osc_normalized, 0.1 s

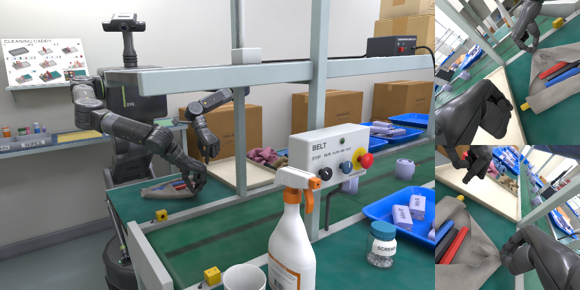R 612 14 37, 0 2 -100, 23 97 2, 0, tips 16 36 123, 23 47 124, 5 43 123, -10 43 56, -22 42 51. L 443 153 64, 0 1 -100, -100 -9 0, 0, tips 21 -44 80, 17 -48 125, 6 -43 75, -10 -40 67, -22 -38 60. Base. Camera 1483 -398 461, -83 48 -27, 51 86 -5

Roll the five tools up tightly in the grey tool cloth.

[0.000, 0.000, 0.000, 0.000, 0.000, 0.000, 1.00, 0.000, 0.000, 0.000, 0.000, 0.000, 0.000, 0.000, 0.000, 0.000, 0.000, 0.000, 0.000, 0.000, 0.000, 0.000, 0.000, -0.001, -0.031, 0.000, 0.000, 0.000, 1.00, 0.000, 0.000, 0.000, 0.000, 0.000, 0.000, 0.000, 0.000, 0.000, 0.000, 0.000, 0.000, 0.000, 0.000, 0.000, 0.000, 0.000, 0.000]
